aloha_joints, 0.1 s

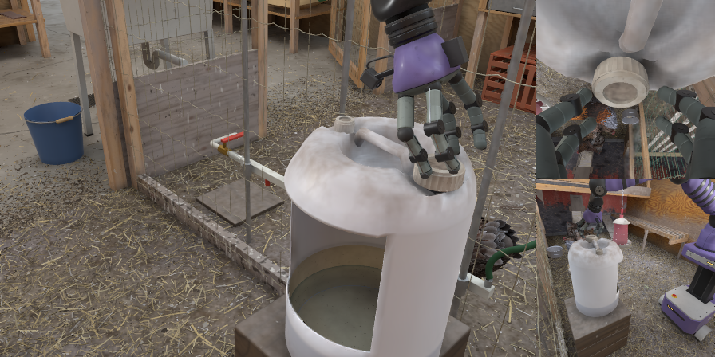R joints 13 57 -16 56 -15 56 -20, 683 -342 776, 5 -48 -87, 99 12 -1, 69, tips 18 -43 147, 18 42 147, -18 42 146, -18 -42 147. Torso joints 355. Camera 124 -612 1057, 59 65 -49, 74 -67 0
[0.222, 0.991, -0.286, 0.969, -0.255, 0.979, -0.356, 0.55, 0.018, -0.043, 0.147, 0.018, 0.042, 0.147, -0.018, 0.042, 0.146, -0.018, -0.042, 0.147, 0.355]

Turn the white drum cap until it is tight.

[0.290, 0.881, -0.179, 1.171, -0.298, 0.739, -0.649, 0.55, 0.018, -0.043, 0.147, 0.018, 0.043, 0.146, -0.018, 0.042, 0.146, -0.018, -0.042, 0.147, 0.355]
